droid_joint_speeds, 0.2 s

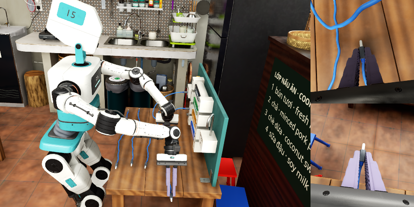R joints 92 41 -113 71 -113 86 -59, 564 -467 40, 4 -57 -82, -100 -6 0, 12. L joints 88 -13 -122 42 -87 96 -36, 540 92 19, 0 57 -83, 100 0 0, 12. Torso joints 310. Base. Camera 493 -1317 885, -2 90 -44, 100 4 4

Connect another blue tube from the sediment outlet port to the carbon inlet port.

[0.22, 0.30, 0.00, 0.43, -0.14, -0.10, -0.24, 1.00, 0.39, 0.38, 0.12, 0.95, -0.07, -0.26, 0.21, 1.00, 0.000, 0.000, 0.000, 0.00]
